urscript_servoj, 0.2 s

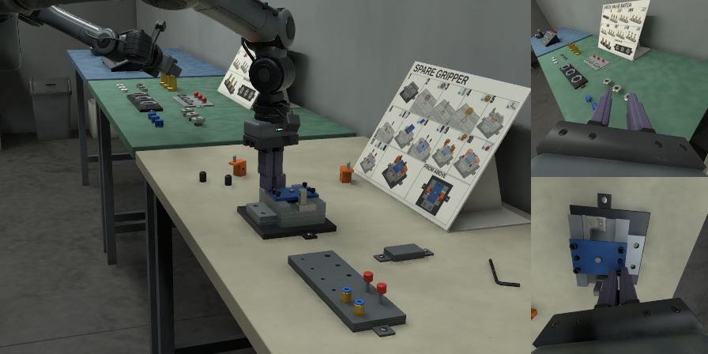R joints 99 43 -117 90 -70 6 31, 521 -303 75, -1 -1 -100, -96 -26 1, 9. L joints 50 76 -78 124 18 -95 -108, 496 476 190, 57 72 -38, 66 -69 -32, 29. Torso joints 438. Base. Camera 91 -1489 455, 32 90 -28, 94 -33 2
servoj([1.7276, 0.7555, -2.0439, 1.5769, -1.2153, 0.1109, 0.5462]) # right
rq_move(231) # right
servoj([0.8646, 1.3305, -1.3558, 2.1697, 0.3099, -1.6523, -1.8797]) # left
rq_move(177) # left
set_torso([0.438])
set_base([0.000, 0.000, 0.0000])

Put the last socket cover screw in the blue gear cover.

servoj([1.7243, 0.7546, -2.0450, 1.5752, -1.2120, 0.1089, 0.5449]) # right
rq_move(191) # right
servoj([0.8640, 1.3311, -1.3547, 2.1702, 0.3114, -1.6523, -1.8819]) # left
set_base([0.000, 0.000, 0.0001])
